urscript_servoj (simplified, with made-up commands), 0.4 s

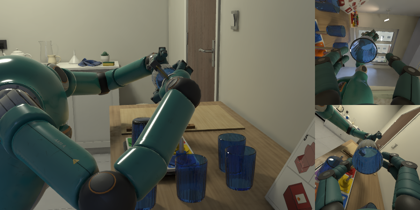R joints 71 69 -17 120 138 -41 -1, 454 -42 264, 1 100 -3, 71 2 70, 62, tips 0 -40 145, 12 39 146, -12 39 146. L joints 67 76 -16 116 -26 44 -59, 460 81 270, 0 -100 0, 0 0 100, 88, tips 0 53 145, 12 -52 147, -12 -53 147. Torso joints 318. Base. Camera 296 -1071 436, 12 97 -22, 99 -12 -1
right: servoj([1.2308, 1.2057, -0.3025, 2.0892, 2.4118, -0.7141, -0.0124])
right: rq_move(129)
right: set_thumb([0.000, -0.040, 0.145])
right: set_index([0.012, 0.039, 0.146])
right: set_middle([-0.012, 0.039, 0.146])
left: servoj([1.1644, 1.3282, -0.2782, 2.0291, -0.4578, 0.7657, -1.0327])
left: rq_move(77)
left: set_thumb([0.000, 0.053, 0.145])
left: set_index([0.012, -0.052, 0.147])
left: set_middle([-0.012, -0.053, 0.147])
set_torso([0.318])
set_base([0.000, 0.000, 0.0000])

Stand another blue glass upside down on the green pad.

right: servoj([1.5933, 1.2863, -0.5592, 2.0961, 2.2447, -0.7897, 0.2853])
right: rq_move(160)
right: set_thumb([0.000, -0.014, 0.139])
right: set_index([0.012, 0.019, 0.143])
right: set_middle([-0.012, 0.018, 0.143])
left: servoj([1.0230, 1.3956, -0.0957, 1.7986, -0.3209, 1.0692, -1.1383])
left: rq_move(104)
left: set_thumb([0.000, 0.043, 0.145])
left: set_index([0.012, -0.045, 0.147])
left: set_middle([-0.012, -0.045, 0.147])
set_base([0.000, 0.000, 0.0001])
